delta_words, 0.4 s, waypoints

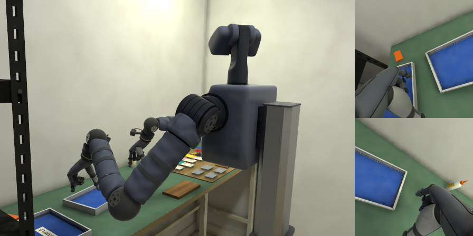R -184 448 1348, 11 98 -16, -76 19 62, 72, tips 15 -12 123, 15 106 124, 6 44 74, -10 40 66, -21 39 60. L -345 446 1043, 20 98 1, 95 -19 -23, 71, tips 16 12 123, 16 -105 124, 6 -44 74, -10 -40 67, -22 -39 59. Base. Camera 583, 0 15 99, 100 -3 0

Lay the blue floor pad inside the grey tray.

R right 34 up 27 near 12 tipaway 0 close 1t500500500i500499500m500500500r500500500l500499500 L right 22 up 26 near 28 tipright 1t500500500i500500500m500500500r500500499l501500500 B500500500
